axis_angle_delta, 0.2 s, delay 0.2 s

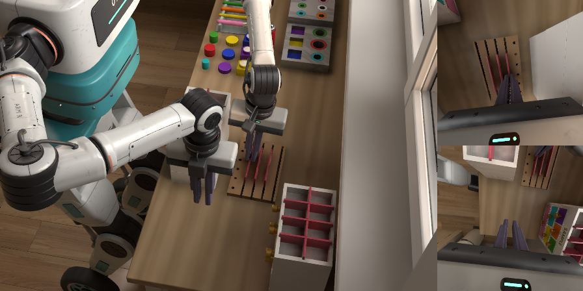R 417 -250 157, 0 0 -100, 100 8 0, 13. L 462 -14 37, -6 0 -100, -99 -8 6, 3. Base. Camera 638 -865 1090, -19 62 -76, 95 30 0

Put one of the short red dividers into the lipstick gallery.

left position: 0.0 0.0 0.4; gripper: 0.0
base: 0.0 0.0 0.0
